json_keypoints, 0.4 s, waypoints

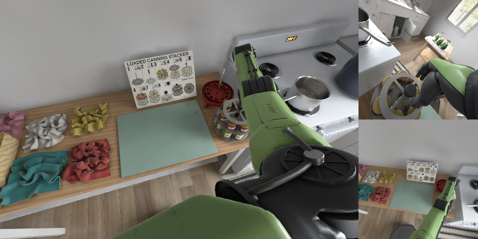R 449 -541 268, 6 1 -100, -99 -14 -6, 60, tips 15 9 125, 24 84 125, 7 84 125, -10 40 66. Base. Head -25 57. Camera 113 -30 887, 49 -23 -84, -42 -91 0
{"arm": {"points": [441.7, -542.7, 387.7, 488.9, -535.4, 270.5, 409.8, -546.9, 265.3], "thumb": [15.3, 9.1, 124.7], "index": [24.0, 84.4, 125.2], "middle": [6.7, 83.9, 125.3], "ring": [-9.9, 40.3, 66.0]}, "base": [0.0, 0.0, 0.000], "head": [-0.437, 0.996]}

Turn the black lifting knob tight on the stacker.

{"arm": {"points": [444.6, -551.7, 412.4, 493.8, -542.8, 296.2, 414.1, -551.1, 289.6], "thumb": [15.4, 8.7, 124.7], "index": [24.0, 84.6, 125.2], "middle": [6.8, 84.1, 125.4], "ring": [-9.9, 39.9, 65.6]}}
